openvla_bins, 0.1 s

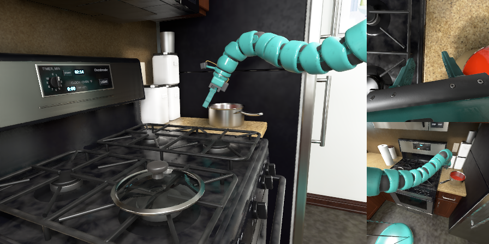R 99 -82 1026, -42 84 33, 18 -28 94, 58. Camera 1190, -3 -98 -22

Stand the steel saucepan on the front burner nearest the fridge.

144 126 140 131 128 127 134
